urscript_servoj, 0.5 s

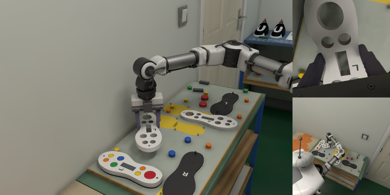R joints 0 97 -89 86 -83 91 -66, 651 395 84, -1 0 -100, -46 -89 0, 61. Torso joints 571. Base. Camera -96 833 623, 78 -45 -44, -53 -85 -5
servoj([-0.0066, 1.6941, -1.5592, 1.5066, -1.4431, 1.5908, -1.1452])
rq_move(113)
set_torso([0.571])
set_base([0.000, 0.000, 0.0000])

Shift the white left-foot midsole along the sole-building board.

servoj([-0.0403, 1.6388, -1.6115, 1.4937, -1.4948, 1.5365, -1.1902])
rq_move(131)
set_base([0.000, 0.000, -0.0002])
